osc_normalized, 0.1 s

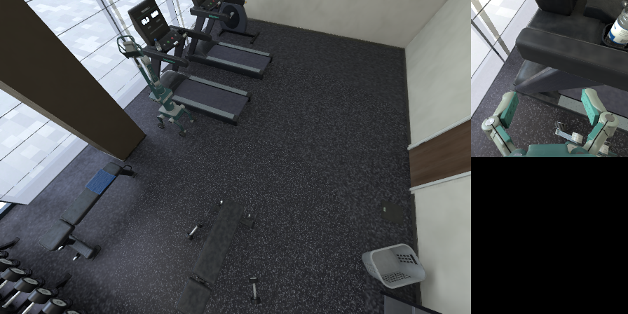R 351 -245 1307, 31 -76 -57, -92 -38 1, 70. Base. Camera -1989 1425 2624, 20 -41 -89, -91 -41 -2

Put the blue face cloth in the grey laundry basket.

[0.043, 0.119, -0.077, -0.011, 0.000, 0.065, -1.00, 0.000, 0.000, 0.000]
